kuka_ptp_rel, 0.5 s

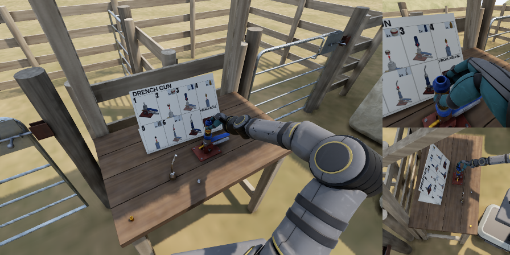R joints 62 40 58 107 17 2 2, 600 -18 171, 32 64 -69, 89 -46 -2, 22, tips 12 21 104, 18 55 106, 3 56 105. Torso joints 592. Base. Camera 21 144 710, 72 -11 -68, -15 -99 0

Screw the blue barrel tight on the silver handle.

PTP_REL {A1 -35.90, A2 -1.35, A3 -17.18, A4 -6.22, A5 59.21, A6 -44.46, A7 -10.60}
GRIP(7.2)
SET_thumb({thumb_x -0.1, thumb_y 1.1, thumb_z -1.0})
SET_index({index_x 0.0, index_y -1.9, index_z -0.8})
SET_middle({middle_x 0.0, middle_y -0.9, middle_z 0.0})
